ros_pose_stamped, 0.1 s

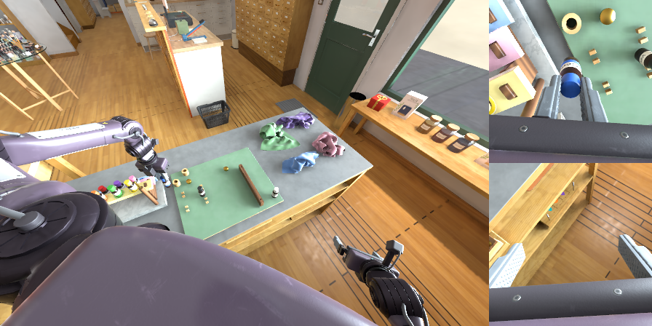R 369 -259 193, 64 0 -77, 1 -100 0, 110. L 331 537 167, 0 -1 -100, 34 -94 1, 22. Base. Camera 120 33 795, 56 25 -79, 41 -91 0
right_pose: {position: {x: 0.3693, y: -0.2591, z: 0.1932}, orientation: {x: 0.940, y: 0.004, z: 0.342, w: 0.001}}
right_gripper: {position: 0.1100}
left_pose: {position: {x: 0.3307, y: 0.5371, z: 0.1666}, orientation: {x: 0.985, y: 0.171, z: 0.001, w: 0.004}}
left_gripper: {position: 0.0215}
base: {forward: 0.0000, left: 0.0000, turn_left: 0.000}

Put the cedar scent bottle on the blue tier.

right_pose: {position: {x: 0.3694, y: -0.2592, z: 0.1931}, orientation: {x: 0.940, y: 0.004, z: 0.342, w: 0.001}}
left_pose: {position: {x: 0.3405, y: 0.5872, z: 0.1833}, orientation: {x: 0.985, y: 0.171, z: 0.001, w: 0.002}}
left_gripper: {position: 0.0000}
